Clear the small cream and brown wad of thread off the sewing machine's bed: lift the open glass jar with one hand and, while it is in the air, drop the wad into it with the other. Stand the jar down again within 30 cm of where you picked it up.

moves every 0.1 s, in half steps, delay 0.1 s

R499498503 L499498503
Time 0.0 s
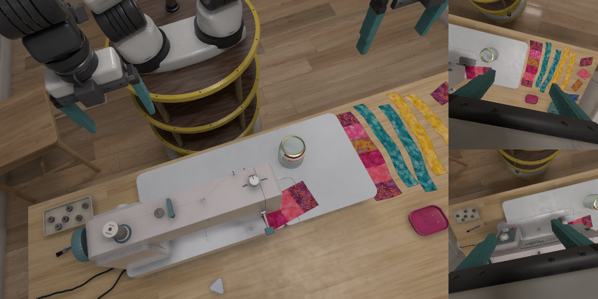C566 R435623320500600500595500530110e398553401 L567619354500600500595500530110e513559424

R499502503 L497504499497498499500
R500506500497498499495 L493512492494494496500
R502510499495498498500 L488524486488488492500
R504514499492498497490 L485536478482484488500
R506518498490496496500 L483542473477482486500
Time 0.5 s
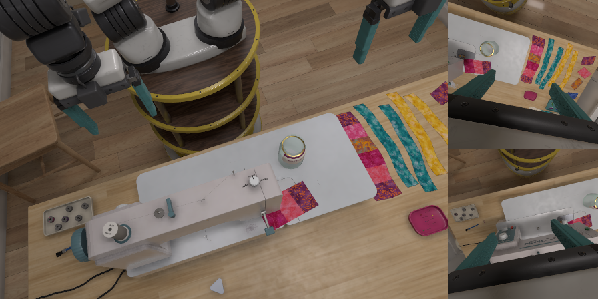C566 R435625320501600497595500531100e398553401 L565624351505600494593498536110e511558426

R507522495490496496494 L481544469475478486500
R509526494487494494500 L481546469475478486500
R510530494484494493494 L481546469474478484500
R509532494484494493500 L482548471474480484500
R510534492484494493494 L480550471472482485500
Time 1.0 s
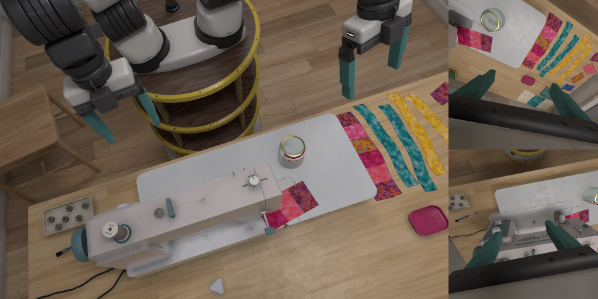C566 R438632318506599486593499536088e396552406 L561637342522594474583496555110e504554434

R510532492484494493500 L477554475471486486500
R510532494484494493494 L475558480468494485500
R510532494484494493500 L472558490469506487500
R510532494484494493494 L471554499470516490500
R510532494484494493500 L473546507474524493500
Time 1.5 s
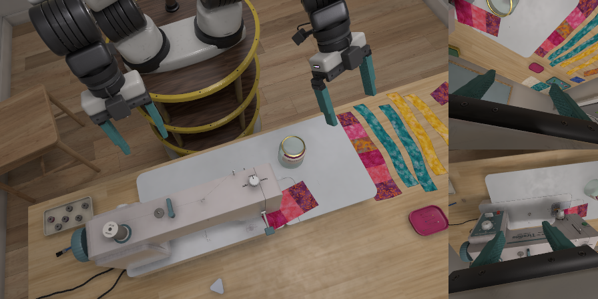C566 R441642315514595472591499541070e394551409 L554653336535580451580502559110e500553439

R512532493484494493493 L471540514479530496500
R512532493484494493500 L473536517483532496500
R510532494486494493494 L475534519484532498500
R510532494486496491500 L475534519484532498500
R512532493484496491493 L476532520486532497500
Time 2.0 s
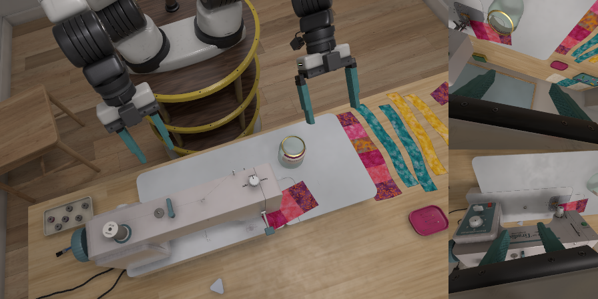C566 R445651313522589460588499547057e394551410 L547664340520568429594508533110e502553440

R513532495484496493500 L476532520486532497500e526512464
R511532496484496493494 L476532520484532498500
R512532493484496491500 L474530521483534496500
R512532493484496491495 L477530522483532496500
R510530494486496493500 L476530520486532497500
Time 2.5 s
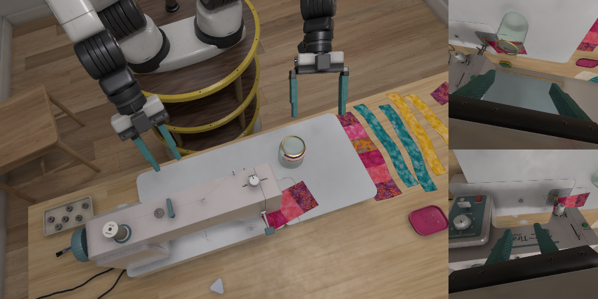C566 R449661310530580448587500550039e395552407 L540674346497556417600506501110e510557431

R509526496488498492497 L475532523486532497500
R507522497489498494500 L476530525484532498500
R507520497490498496500 L477528522486530497500
R506516498492498497500 L481524518488524498500
R502510499494500496500 L486516514491518499500
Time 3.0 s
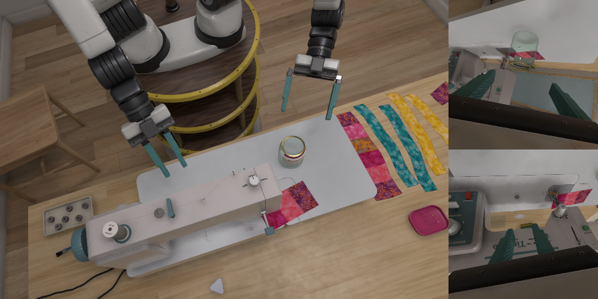C566 R451668309536572441585500552036e398553401 L534682352474545415596502471110e526567419

L489508511496510500500
R499500503500500500497
R498500501500498500497
L500498500500500500500
hold
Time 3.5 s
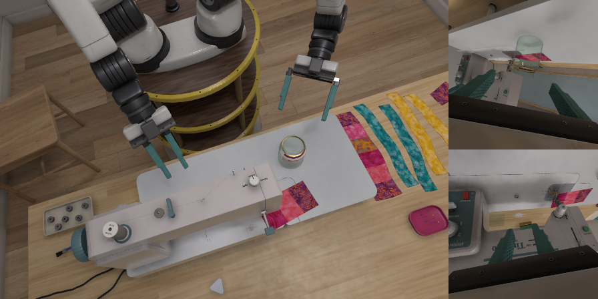C566 R452669308537571440585500553036e399553399 L533684353468542415594500465110e530571417

R499498503
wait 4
R499498503
hold
R497498503
hold
hold
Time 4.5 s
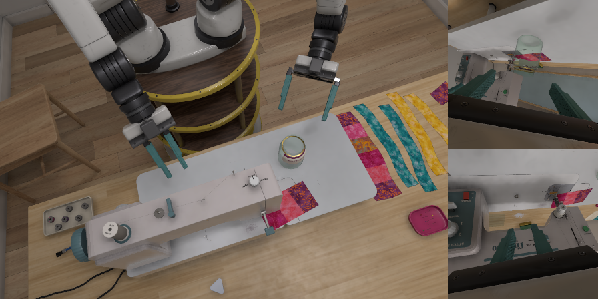C566 R451669309537571440585500553033e398553399 L533684353468542415594500465110e530571417

L496500500
L493510492
L491520482
L487534467
L482546455
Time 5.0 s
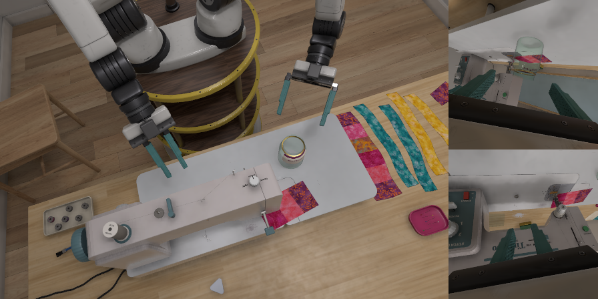C566 R451669309537571440585500553033e398553399 L531687350468542415594500465110e531573414

L480554450
L479554448
L480546450
L480538456499500498460
L484526465499500498460
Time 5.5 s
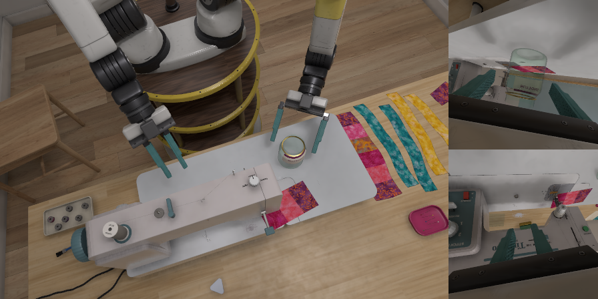C566 R451669309537571440585500553033e398553399 L526702335468542415594500465110e536585399

L488514475500500500460
L493506488
L497500499500500500460
L499498503500500500460
L501498502500500500490
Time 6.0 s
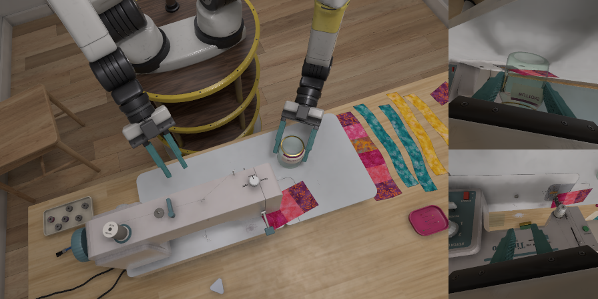C566 R451669309537571440585500553033e398553399 L524705330468542415594500465075e536589394

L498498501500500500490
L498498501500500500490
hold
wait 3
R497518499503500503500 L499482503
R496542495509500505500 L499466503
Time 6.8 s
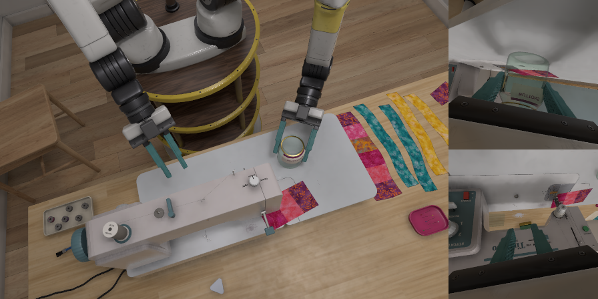C566 R451669309537571440585500553033e398553399 L524705330468542415594500465075e536589394

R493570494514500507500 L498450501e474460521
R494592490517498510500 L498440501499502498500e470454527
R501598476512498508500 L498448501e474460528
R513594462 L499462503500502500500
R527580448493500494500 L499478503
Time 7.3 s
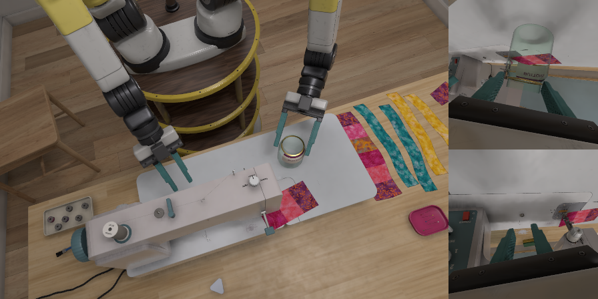C566 R451689305532580449584500554033e407560380 L524693330468543415593500464076e529578401

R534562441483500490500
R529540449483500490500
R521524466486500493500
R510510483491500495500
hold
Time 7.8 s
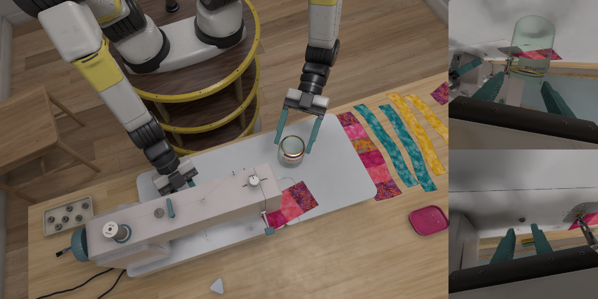C566 R459706291537572441584500554033e417575360 L524690330467542416593500463075e528576403

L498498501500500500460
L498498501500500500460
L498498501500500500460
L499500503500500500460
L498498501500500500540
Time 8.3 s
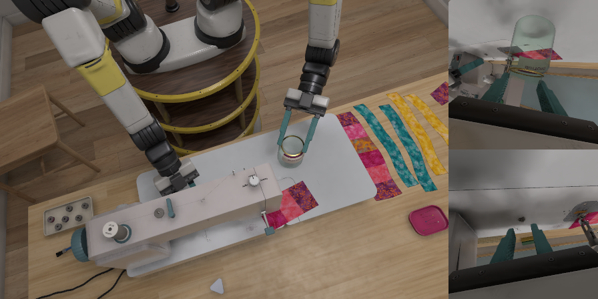C566 R459706290538571440584500554033e417576359 L524690330467542416593500464057e528576403

L498498501500500500540
L499498503500500500540
L499498503500500500540
L499498503500500500540
hold
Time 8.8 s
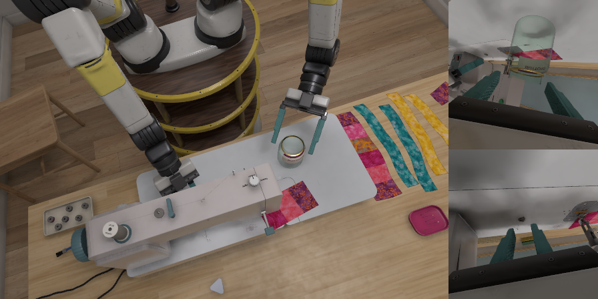C566 R459706290538571440584500554033e417576359 L524690330467543416593500463098e528576403

hold
hold
hold
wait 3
L497514499
L497532497
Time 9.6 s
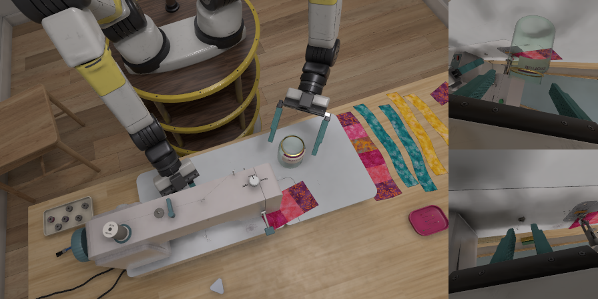C566 R459706290538571440584500554033e417576359 L524690330467543416593500463110e528576403

L496550495
L495560493500500500460
L496552495500500500460
L499536498499500498460
L498518501499500498460
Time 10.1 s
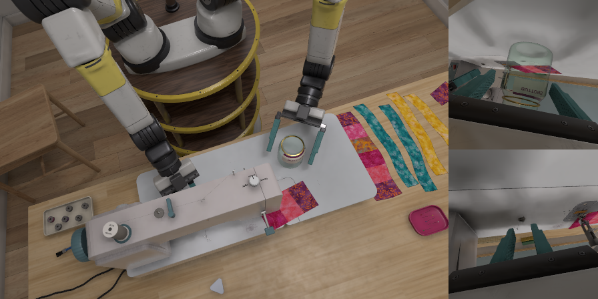C566 R459706290538571440584500554033e417576359 L523703329466543416593501463106e534587395

L498504501500498500460
L498500501500498500490
L498500501500500500490
L496500501500502500490
hold
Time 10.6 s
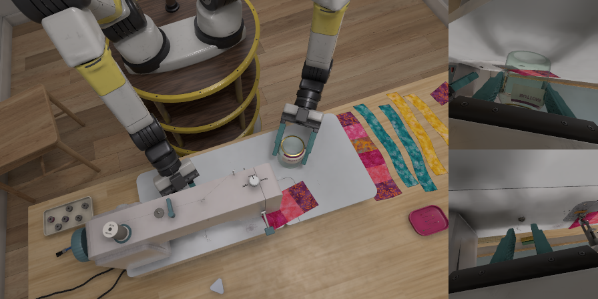C566 R459706290538571440584500554033e417576359 L524705328467542416593500464075e535589393

hold
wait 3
L499484503
L500466506
L501446508
L501438508
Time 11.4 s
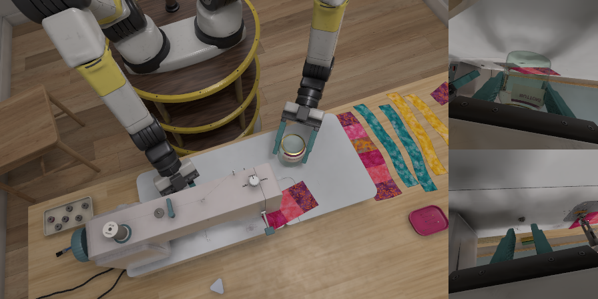C566 R459706290538571440584500554033e417576359 L524702329467542416593500463075e534586395

L501446508
L500458506
L501476504
hold
hold
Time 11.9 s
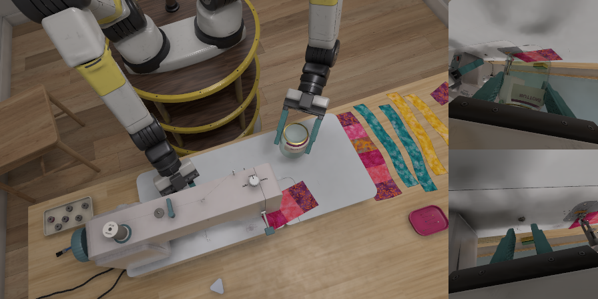C566 R459706290538571440584500554033e417576359 L524690330467543416593500463075e529576404

hold
R503506497 L498498501
R506516489
R510522483
R510526481
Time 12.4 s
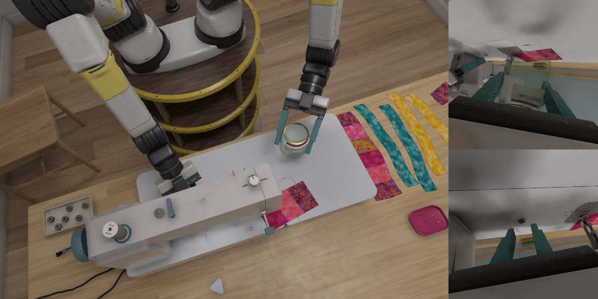C566 R460709288538571440584500554033e418578358 L524690330467542416593500463075e529576403

R509524486
R505516491500500500497
R501508497
R498504501
hold
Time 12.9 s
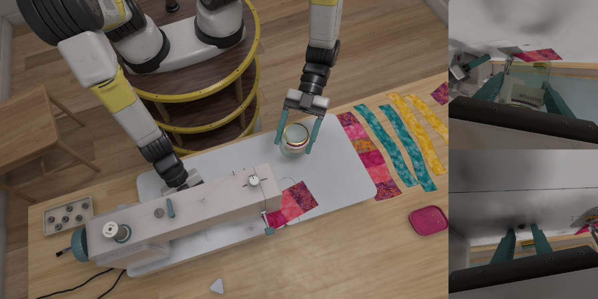C566 R462713285538571440584500554033e420583353 L524690330467542416593500463075e529576403

R498502501500500500497
hold
R498502501500500500497
hold
R498502501500500500497
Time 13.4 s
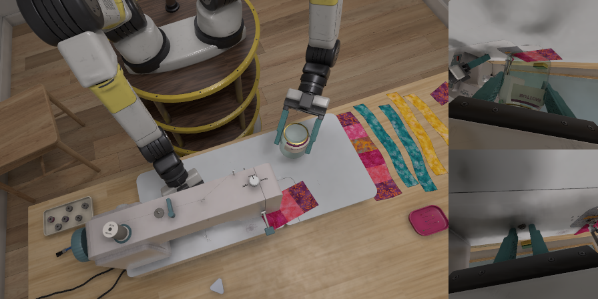C566 R462713285538571440584500554025e420583353 L524690330467542416593500463075e529576403

hold
R498502501500500500497
hold
R498502501500500500497
hold
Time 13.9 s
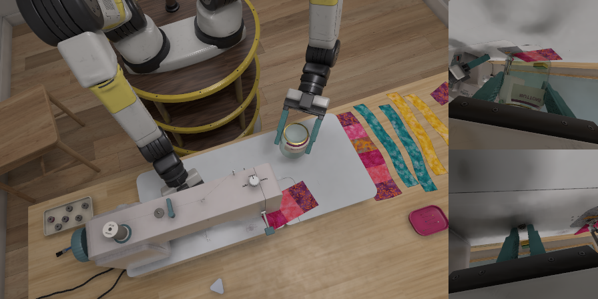C566 R462713285538570440584500554017e420583353 L524690330467542416593500463075e529577403

R499500503500500500497
R494488511
R487474522500498500500
R478454537500494500497
R470438549500492500500
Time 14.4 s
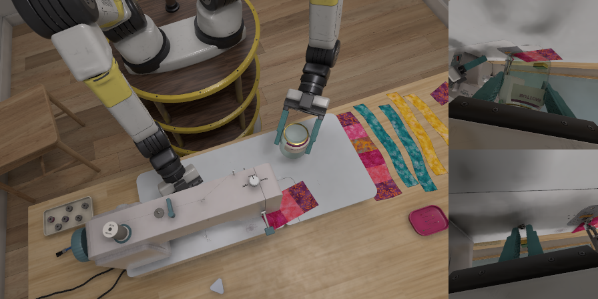C566 R461710288539570441584500555014e419580355 L524690330467542416593500463075e529576403

R469428558500492500500
R477424561499490498497
R497424562499488498500
R518426562500486500500
R549436558500484500500
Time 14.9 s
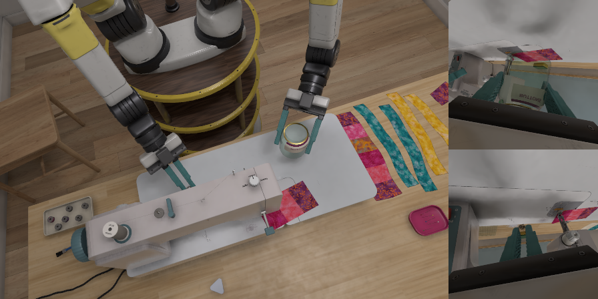C566 R456690305545570444578500563012e405564373 L524690330467542416593500463075e529577403

R573448548499484498500
R587460540499484498500
R592466536500486500500
R591468534500486500500
R591470534499484498500
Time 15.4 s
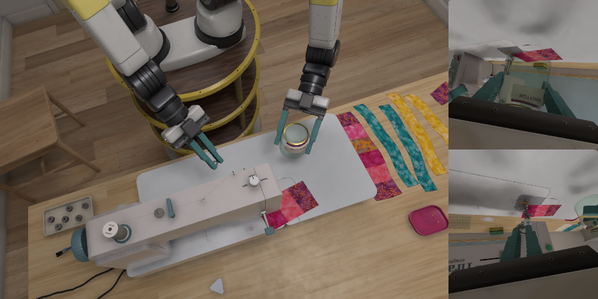C566 R478677317552570451568500573012e407558387 L524690330467542416593500463075e529577403

R591470534499484498500
R591468534499486498500
R592468536499486498500
R591470534499486498500
R588474531499486498500
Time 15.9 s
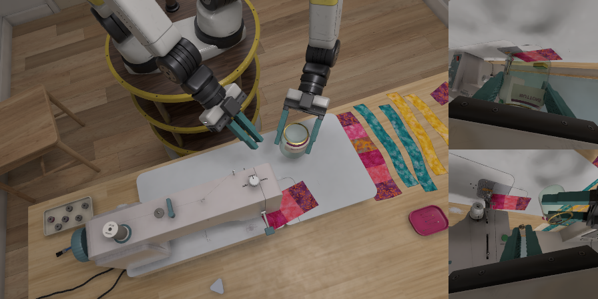C566 R504669326560569459557500582012e415557390 L524690330467542416593500463075e529576403

R584482531499486498500
R574496528500486500500
R562508525500488500500
R547516520499492498500
R531516513499494498516
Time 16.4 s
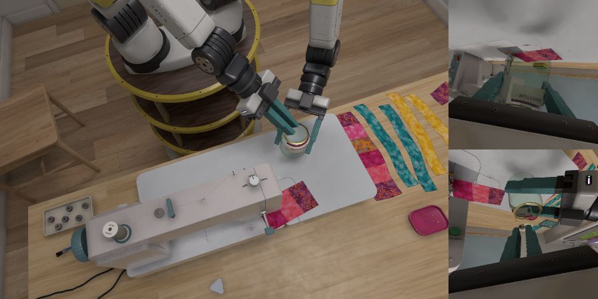C566 R525668334564569466547500588012e425559389 L524690330467542416593500463075e529576403

R514510507
R501504504
hold
hold
hold
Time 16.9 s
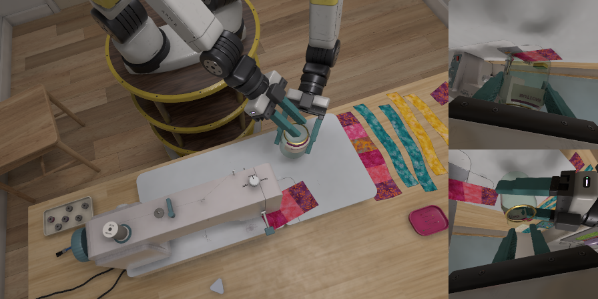C566 R528670335565568467545500589028e429561387 L524690330467542416593500463075e529576403

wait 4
R496498501
hold
hold
R488486503 L499516503
R476472505500500500511 L499534503
R459462510 L498550501e522546459
R442454517500502500540 L496558501
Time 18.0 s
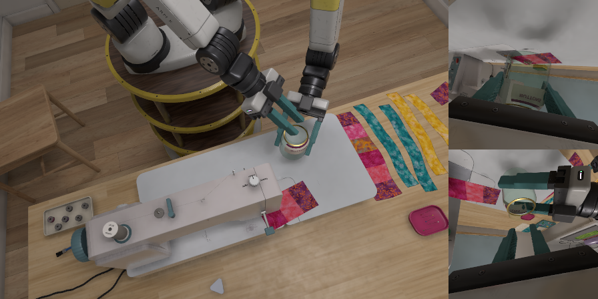C566 R526667335565568467545500589028e425559388 L525694330466542416593500463075e531580401

R428458525500504500540 L496548501
R422466536500506500540 L498532501500498500535
R422474538500506500528 L498516501
R428480535500506500520 L499504503
R443486525500506500500
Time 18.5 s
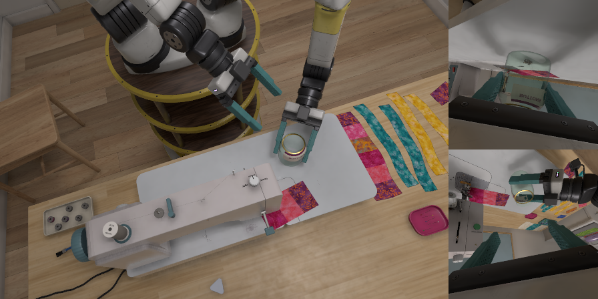C566 R507657342564568464549500587098e406553401 L524705330467542415593500464075e536590394

R464492517
R482496509
hold
hold
hold
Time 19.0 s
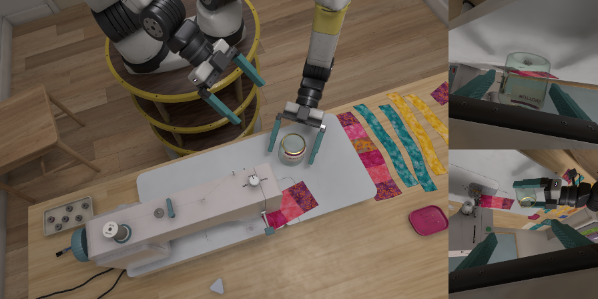C566 R498655346563568463551500586110e399551409 L524706330467542416593500464110e536590393

hold
hold
L504492516
L511482532
L518470551
L522458566
